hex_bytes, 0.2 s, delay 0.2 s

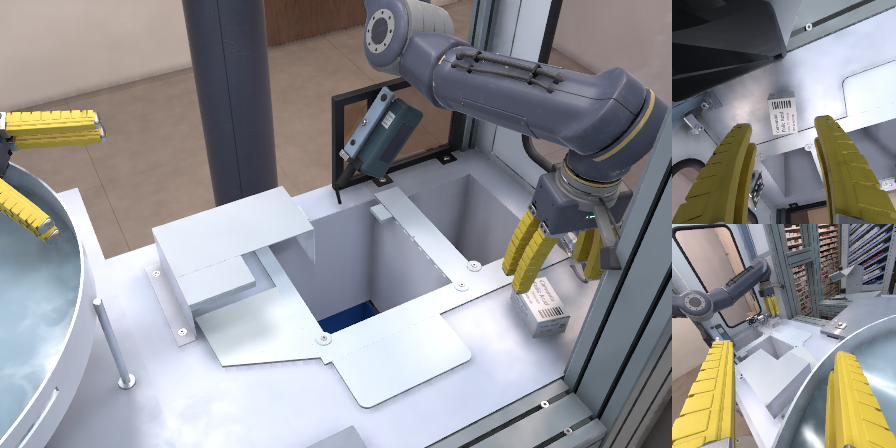R -296 477 598, 97 18 -18, -23 35 -91, 110. L 271 608 572, -2 100 6, -97 0 -23, 76. Camera 696, 0 68 74, 100 0 0

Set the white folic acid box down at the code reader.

8008008008008008000027FB7FD7AD800800800518
